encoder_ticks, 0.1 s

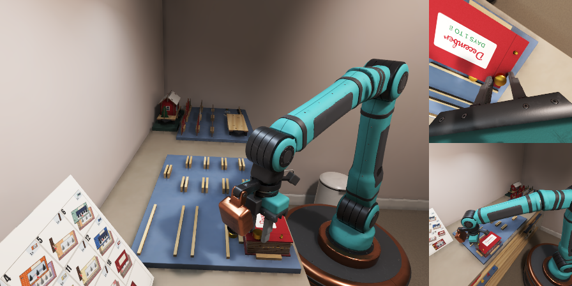R joints 55 10 96 0 74 -1, 454 -565 81, 0 0 -100, 81 59 0, 34. Base. Camera 969 -741 532, -92 10 -38, 9 99 5
2675,2160,3145,2047,2885,2036,34,0,0,2048

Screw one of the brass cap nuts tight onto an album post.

2675,2160,3145,2046,2885,1655,34,0,0,2048
